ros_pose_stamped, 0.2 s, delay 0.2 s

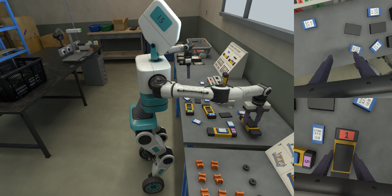R 612 -328 867, 1 2 -100, 99 -16 1, 58. L 412 277 964, 7 -10 -99, -31 -95 7, 65. Base. Camera -91 -1031 1595, 7 85 -53, 99 -12 -6
right_pose: {position: {x: 0.6124, y: -0.3276, z: 0.8675}, orientation: {x: -0.761, y: -0.648, z: -0.009, w: 0.004}}
right_gripper: {position: 0.0578}
left_pose: {position: {x: 0.4115, y: 0.2771, z: 0.9641}, orientation: {x: 0.986, y: -0.157, z: 0.041, w: 0.043}}
left_gripper: {position: 0.0651}
base: {forward: 0.0000, left: 0.0000, turn_left: 0.000}

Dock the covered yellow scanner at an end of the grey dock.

right_pose: {position: {x: 0.5785, y: -0.2493, z: 0.9300}, orientation: {x: -0.741, y: -0.657, z: -0.099, w: 0.098}}
right_gripper: {position: 0.0478}
left_pose: {position: {x: 0.4410, y: 0.2038, z: 1.0190}, orientation: {x: 0.899, y: -0.352, z: 0.185, w: 0.185}}
left_gripper: {position: 0.0843}
